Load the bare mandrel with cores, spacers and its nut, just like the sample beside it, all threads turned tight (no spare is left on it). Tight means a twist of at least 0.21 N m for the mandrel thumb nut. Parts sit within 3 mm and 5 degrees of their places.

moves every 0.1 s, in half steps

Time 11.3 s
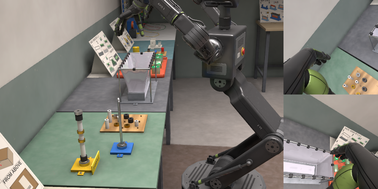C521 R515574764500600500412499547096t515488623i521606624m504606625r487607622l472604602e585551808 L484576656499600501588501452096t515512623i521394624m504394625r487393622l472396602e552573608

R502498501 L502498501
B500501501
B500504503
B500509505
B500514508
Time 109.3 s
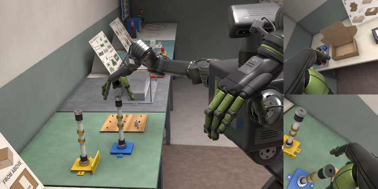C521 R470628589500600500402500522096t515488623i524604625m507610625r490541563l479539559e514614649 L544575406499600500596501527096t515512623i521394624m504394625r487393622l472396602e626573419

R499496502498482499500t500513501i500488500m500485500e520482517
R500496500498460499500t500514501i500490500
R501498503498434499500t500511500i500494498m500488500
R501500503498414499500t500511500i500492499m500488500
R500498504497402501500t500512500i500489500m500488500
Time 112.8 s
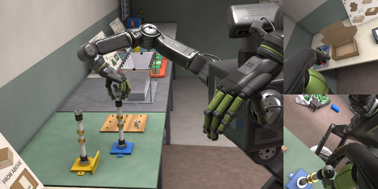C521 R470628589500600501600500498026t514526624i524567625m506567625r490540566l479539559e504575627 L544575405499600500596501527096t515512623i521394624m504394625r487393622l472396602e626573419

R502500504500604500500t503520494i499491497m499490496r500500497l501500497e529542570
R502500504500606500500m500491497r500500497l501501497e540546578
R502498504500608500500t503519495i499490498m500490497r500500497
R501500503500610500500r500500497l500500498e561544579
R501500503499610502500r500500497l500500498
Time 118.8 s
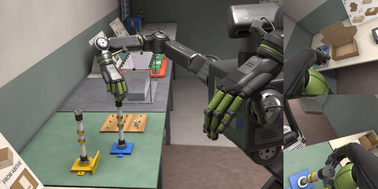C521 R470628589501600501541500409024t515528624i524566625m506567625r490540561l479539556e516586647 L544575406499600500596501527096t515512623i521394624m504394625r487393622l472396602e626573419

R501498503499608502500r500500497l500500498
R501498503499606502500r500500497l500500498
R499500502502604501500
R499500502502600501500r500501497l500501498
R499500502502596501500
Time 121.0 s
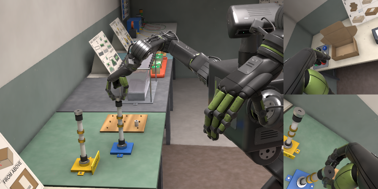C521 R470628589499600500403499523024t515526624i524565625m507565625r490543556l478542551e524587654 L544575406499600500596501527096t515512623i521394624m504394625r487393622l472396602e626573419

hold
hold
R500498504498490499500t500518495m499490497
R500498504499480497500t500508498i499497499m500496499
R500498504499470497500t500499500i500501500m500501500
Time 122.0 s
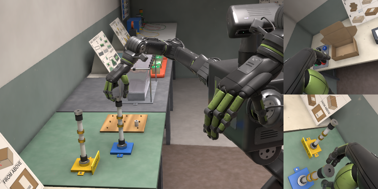C521 R470628589501600500416501446039t515520624i524573625m506574625r490542559l478540554e533599661 L544575406499600500596501527096t515512623i521394624m504394625r487393622l472396602e626573419

R500498500497404501500r500497504l501498504
R500500500497404501500r500498504l501499504e488490492
R499500502499402502500
R497498501499396502500l500500503
R498500499498394499500r500500502
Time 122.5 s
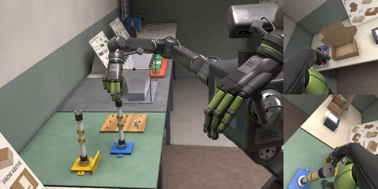C521 R470628589500600500493500400040t515519624i524574625m506574625r490539564l479539559e528596658 L544575406499600500596501527096t515512623i521394624m504394625r487393622l472396602e626573419

R500498500498394499500e437462450
R500498500499394502500r500501501
R500498500499394502500r500501501
R500500500500394500500e435478430
R500500500500394500500
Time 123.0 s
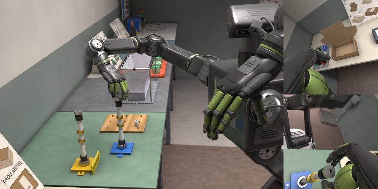C521 R470628589500600499580500440040t515519624i524574625m506574625r490540566l478539559e510588643 L544575406499600500596501527096t515512623i521394624m504394625r487393622l472396602e626573419

R501500498500402500500e453486437
R501500498500410500500e471458438
R501498503502418501500e489426439
R502496504502430501500e500426445
R502496504500444500500e503446459
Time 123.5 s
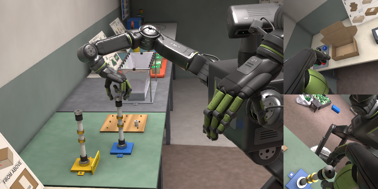C521 R470628589501600500599499512040t515519624i524574625m506574625r490540566l478539559e503576627 L544575406499600500596501527096t515512623i521394624m504394625r487393622l472396602e626573419

R501498503500466500500
hold
hold
hold
R502498501500504500500t500505500i500495500m500495500
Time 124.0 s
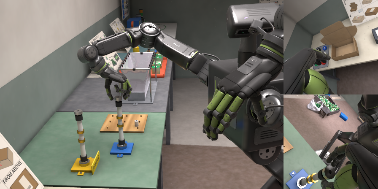C521 R470628589501600500598499522040t515519624i524574625m506574625r490540566l478539559e503573624 L544575406499600500596501527096t515512623i521394624m504394625r487393622l472396602e626573419

R502498501500508500500t500510500i500490500
R501500503499516502500t500504500i500494500m500495500
R501500503499526502500t500498500i500496500m500495500e502514515
R501500503500558500500t501503499i499500500m500498499e506530535
R501500503500590500500t501512498i499496499m500495498r500500498l501501498e514542556
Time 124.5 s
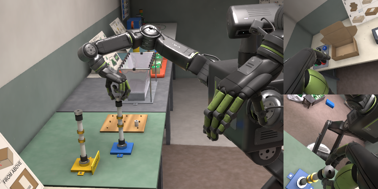C521 R470628589500600500599500487028t515525624i524566625m506568625r490540566l478539559e504576628 L544575405499600500596501527096t515512623i521394624m504394625r487393622l472396602e626573419

R501500503500606500500t502520495i498492498m499492497r500500497e527546572
R501500503500610500500t502520494i499491497m499491496l501500497e540546578
R501498503500610500500i499489497m499489496r500500497l500500498
R502498501500610500500t502518495m500489496r500500497l500500498
R502498501500610500500i498489497r500500497l500500498
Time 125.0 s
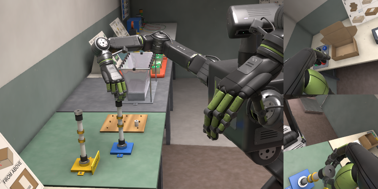C521 R470628589501600501541500409024t515528624i524566625m506567625r490540561l479540555e516586647 L544575406499600500596501527096t515512623i521394624m504394625r487393622l472396602e626573419

R501498503500608500500r500500497l501501498
R499500502499606502500
R499500502501606503500r500501497l500501498
R499500502502600501500
R496500502502596501500
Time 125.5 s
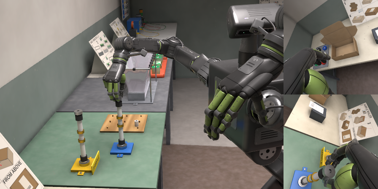C521 R470628589501600500449501414024t515528624i524566625m506567625r490541558l479541553e532597660 L544575406499600500596501527096t515512623i521394624m504394625r487393622l472396602e626573419

R496500502502596501500r499501498l500501498
R498500503502594501500
R498500503502594501500
R498500503502598501500m500490497r500502499
R498500503502596501500
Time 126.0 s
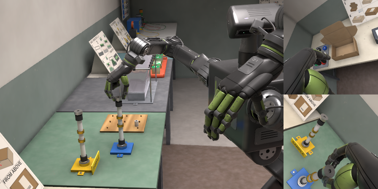C521 R470628589500600500401500486024t516528624i524566625m506567625r490543556l478542551e531596660 L544575406499600500596501527096t515512623i521394624m504394625r487393622l472396602e626573419

R498500503502580501500
R498500503501560498500
R498500503501532498500
Ri498491497m500492497
hold
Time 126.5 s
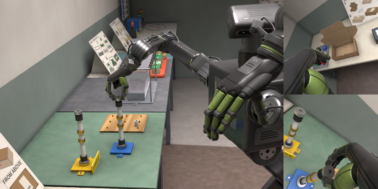C521 R470628589500600500402500522024t516527624i524565625m507566625r490543555l478542551e524588654 L544575406499600500596501527096t515512623i521394624m504394625r487393622l472396602e626573419

Rt500518495i499492498
R499500502500500500500t500517495m499493498
hold
hold
hold
R500500504499492497500t500514496i499493498m500494498
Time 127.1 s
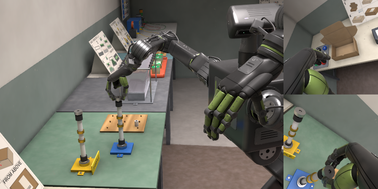C521 R470628588499600500402499522024t516527624i524565625m506566625r490543555l478542551e524587654 L544575406499600500596501527096t515512623i521394624m504394625r487393622l472396602e626573419

R498500506499482497500t500505499i499498499m500498499
R498500506498468499500t500499500i500501500m500501500
R500500504500454500500t499497500i500503500m500503500
R501500503500434500500t499496500i500505500m500505500
R500500500498416499500t498494500i500507500m500507500r500499502l500499501
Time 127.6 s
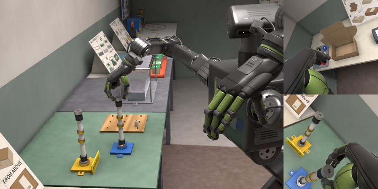C521 R470628589500600500402500479032t516523624i524570625m506570625r490543555l478542551e530595659 L544575406499600500596501527096t515512623i521394624m504394625r487393622l472396602e626573419

R499500502498406499500t499496500m500505500r500498506l501498505
R499500502498402499500t499498500r500498504l500498504
R500500500497404501500r500498506
R500498500497404501500r500499505l501498503
R499498502497402501500e473476483
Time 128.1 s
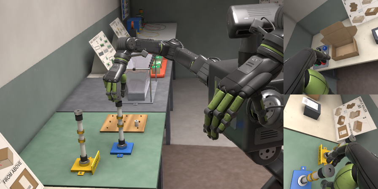C521 R470628589501600500456501410040t515519624i524574625m506574625r490540564l479538556e532600661 L544575406499600500596501527096t515512623i521394624m504394625r487393622l472396602e626573419

R499498502498398499500r500500502
R500498500497394501500r500500502l500500501
R501500498497394501500r500500501
R498500499499394502500l500501501e433464441
R498498499500394500500
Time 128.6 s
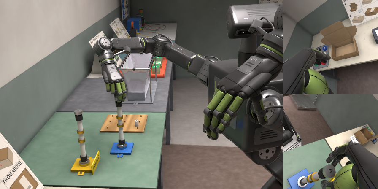C521 R470628589500600500542500409040t515519624i524574625m506574625r490540566l479538558e517591650 L544575406499600500596501527096t515512623i521394624m504394625r487393622l472396602e626573419

R500498500500394500500l500501501
R502500501500394500500e442486432
R502500501500402500500l500500501
R500500500502410501500e471456438
R500500500502420501500e488426438
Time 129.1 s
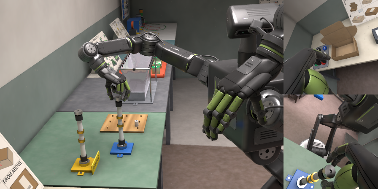C521 R470629589500600500599500487040t515519624i524574625m506574625r490540566l479539559e504584633 L543575406499600500596501527096t515512623i521394624m504394625r487393622l472396602e626573419

R501494503500432500500e500426445
R502496504500442500500e503446459
R502498504500464500500
hold
hold
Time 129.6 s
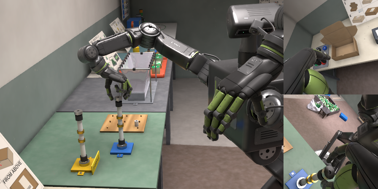C521 R470628589501600500598499522040t515519624i524574625m506574625r490540566l479539559e503573624 L544575406499600500596501527096t515512623i521394624m504394625r487393622l472396602e626573419

hold
R500500500499504502500t500505500i499496500m500495500
R500500500501508503500i499490500
R501498503502516501500t500505500i500494500m500495500
R501498503500526500500t500504500i500495500m500495500e503512514
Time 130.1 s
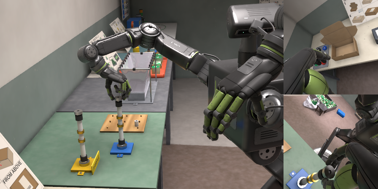C521 R470628589500600500599500516029t515524624i524567625m506569625r490540566l479539559e503573625 L544575406499600500596501527096t515512623i521394624m504394625r487393622l472396602e626573419

R501500503500558500500t500504500i500501500m500495500e506530535
R501500503500590500500t500501500i500499500m500499500e516542557
R501500503500606500500t501508498i499496499m500496498r500500499l500500499e527546572
R501500503500608500500t502516495i499492498m500492496r500500497l501500497
R501500503500608500500t502520494i499490497m500489496e552544578
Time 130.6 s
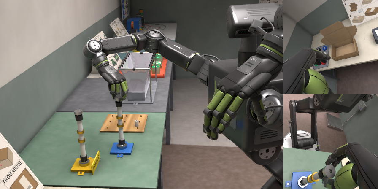C521 R470628589500600501574500433025t515528624i524567625m506568625r490540564l479539558e509583639 L544575406499600500596501527096t515512623i521394624m504394625r487393622l472396602e626573419

R502498501499610502500i499490497m500489496r500500497l501501497
R499498502499610502500t502519494i498489497m500488495r500500497l501501497
R499498502499608502500
R499498502500606500500r500500497l500500498e568532553
R497498501502604501500l500500498
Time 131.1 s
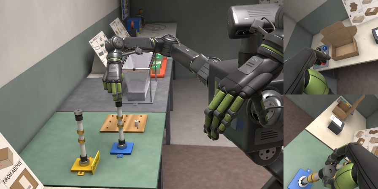C521 R470628589501600500483501401024t515528624i524566625m507568625r490540560l479540554e527593657 L544575406499600500596501527096t515512623i521394624m504394625r487393622l472396602e626573419

R496500502501600503500m499488496r500501497l500500498
R496500502501596503500
R496498502502596501500
R496500502502594501500r499501499l500501499
R495500504502596501500
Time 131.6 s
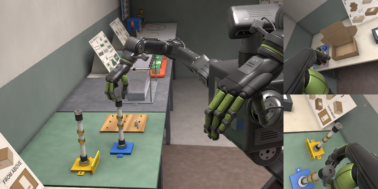C521 R470628589501600499412500452024t517528624i524566625m506567625r490541557l479540552e534599662 L544575406499600500596501527096t515512623i521394624m504394625r487393622l472396602e626573419

R495498504503598499500
R497500505503594499500t500518494r500501499l500501499
R497500505503580502500
R497498505503560502500
R498498503503532499500i499491498m500491497r500501499
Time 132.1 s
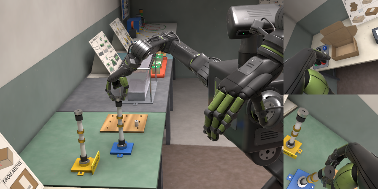C521 R470628588499600499402500520024t517526624i524565625m506566625r490542556l478542551e526588655 L544576405499600500596501527096t515512623i521394624m504394625r487393622l472396602e626573419

hold
hold
Rt499519495i498493498m500492497
R499500502500500500500
hold
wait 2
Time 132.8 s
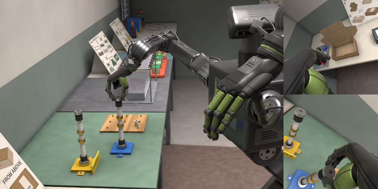C521 R470628588499600499403500522024t516526624i524565625m506566625r490543556l478542551e525587654 L544575406499600500596501527096t515512623i521394624m504394625r487393622l472396602e626573419

R499500502500500500500
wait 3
R500498504501492498500t500517495i499493498m499492497
R500498507501482498500t500508498i500497499m500497499
R500498507501470498500t500499500i500501500m500501500
R500500504500456500500t499497500i500502500m501503500
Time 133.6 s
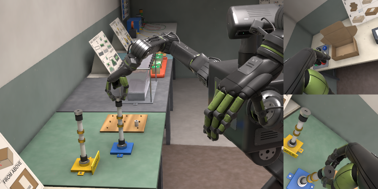C521 R470628589500600500400501510026t517525624i524566625m506567625r490543556l478542551e527590656 L544575406499600500596501527096t515512623i521394624m504394625r487393622l472396602e626573419

R500500504500434500500t499496500i499504500m500505500
R501500503500416500500t499494500i500507500m500507500r500499502l500499501
R501498503497406501500t499496500i500507500m500505500r500498506l500498505
R499498502497404501500i500504500r500500505l500499504
R499500502497404501500i500501500r500499503l501499506
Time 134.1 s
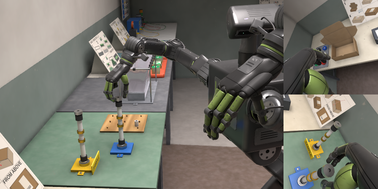C521 R470628589501600500421501439040t515519624i524574625m507574625r490541560l478540554e534600662 L544575406499600500596501527096t515512623i521394624m504394625r487393622l472396602e626573419

R500500500499404502500r500500502e488488492
R500500500499402502500r500500502l501499504
R499498502500396500500r500500502l500500502
R499500502498394499500r500500502
R498498499497394501500r500500502e435462449
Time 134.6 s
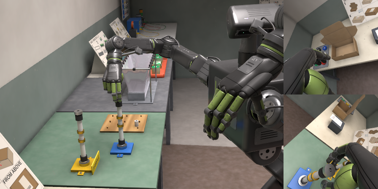C521 R470628590500600501493501400040t515519624i524574625m507574625r490541563l479539559e525594656 L544575406499600500596501527096t515512623i521394624m504394625r487393622l472396602e626573419

R499498497499392502500r500500502
R501498498500394500500
R500500500500394500500r500499501e437478431
R500500500500394500500
R502498501500400500500e454480435
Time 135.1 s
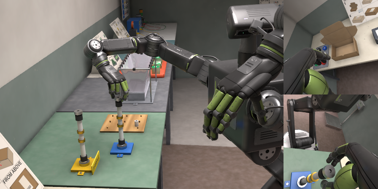C521 R470628589500600499585500448040t515519624i524574625m507574625r490540566l478539559e507587639 L544575406499600500596501527096t515512623i521394624m504394625r487393622l472396602e626573419

R502500501502408501500e469464440
R501498503502418501500e487434439
R501496503502430501500e498428444
R501496503500442500500e502444456
R501500503500466500500
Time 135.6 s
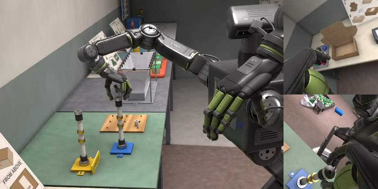C521 R470628589500600500599500517040t515519624i524574625m507574625r490540566l478539559e504574625 L544575406499600500596501527096t515512623i521394624m504394625r487393622l472396602e626573419

R501500503
R501500503
hold
Rt500506500i500495500m500495500
R502498501500504500500t500510500
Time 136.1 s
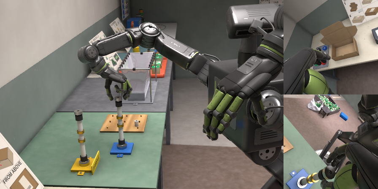C521 R470628589500600500598500521040t515519624i524574625m507574625r490540566l478539559e504573624 L544575406499600500596501527096t515512623i521394624m504394625r487393622l472396602e626573419

R502498501500508500500t500505500i500495500m500495500
R502500501500514500500t500501500i500495500m500495500
R501500503500526500500t500501500i500499500m499500500e500516514
R501500503500558500500t500507498i499498499m500498499r500500499e505532537
R501500503500590500500t501516496i499495498m500494497r500500497l500500498e516542557
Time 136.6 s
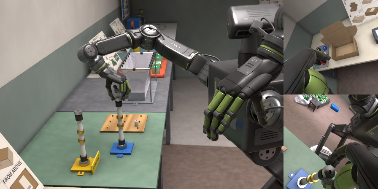C521 R470628589500600500600500505028t515525625i524567625m506569626r490540566l478539559e504576628 L544576405499600500596501527096t515512623i521394624m504394625r487393622l472396602e626573419

R501500503500606500500t502522493i499491497m500490496l501500497e527546572
R502498504500610500500t503520494r500500497
R502498504500608500500i499491498m499490497r500500497l501501498e554542579
R502498504500610500500r500500497l501500498
R501498503499610502500t504519495i498491498r500500497l500500498
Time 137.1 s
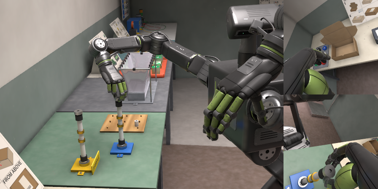C521 R470629589501600501559500420024t514528624i524566625m506568625r490540561l479540556e516588647 L544576406499600500596501527096t515512623i521394624m504394625r487393622l472396602e626573419

R501498503501608503500r500500497l500500498
R501500503502608501500
R499500502500604500500t503517494i498489497r500501498l500501498
R499500502499602502500
R499500502501598503500t502516495i499490497l500501498e538522522
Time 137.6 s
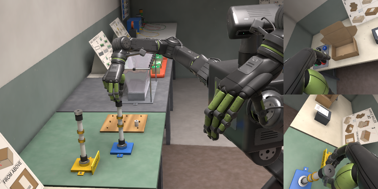C521 R470628589501600500456500410024t516529624i523567625m506567625r490541558l479541552e532598660 L544575406499600500596501527096t515512623i521394624m504394625r487393622l472396602e626573419

R499500502502594501500m500491497r499501499
R497500501502594501500t501518495i499489497l500501499
R497500501502596501500
R497500501500598500500r500501499
R496500502500594500500e459462471
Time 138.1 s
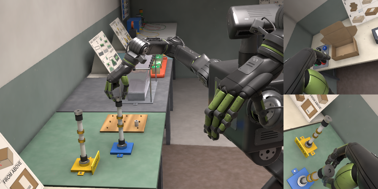C521 R470628589500600500403500477024t516528624i524567625m506567625r490542557l478542551e532595660 L544575406499600500596501527096t515512623i521394624m504394625r487393622l472396602e626573419

R496500502502580501500
R496500502501560498500
R498500503501532498500t501518495i498492498m500493498r500501500
R498500503500510500500t501517495m500494498
R498500503500502500500i498493498
